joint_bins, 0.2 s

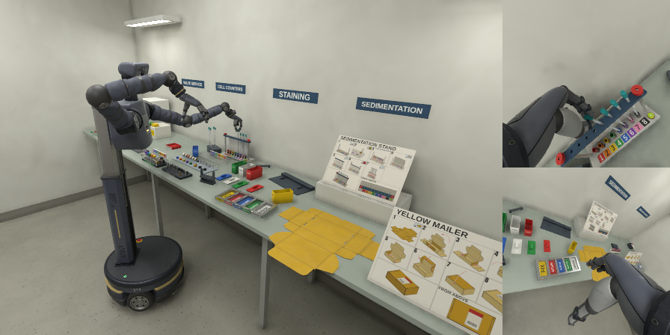R joints 9 120 21 118 109 -69 37, 425 -331 496, 0 0 -100, 100 0 0, 96, tips 15 -12 123, 21 106 124, 4 106 125, -13 107 122, -28 104 102. L joints 61 34 -24 59 22 -78 26, 716 463 254, 3 2 -100, -87 -48 -3, 4, tips 13 -36 125, 24 -54 125, 7 -57 126, -10 -41 61, -21 -40 55. Torso joints 778. Base. Camera 512 -1730 777, 14 92 -36, 99 -14 2

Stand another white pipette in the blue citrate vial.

128 128 128 128 128 128 128 255 128 128 128 128 128 128 128 128 128 128 128 128 128 128 128 124 130 123 127 131 135 132 0 128 128 128 128 128 128 128 128 128 128 128 128 128 128 128 128 128 128 128
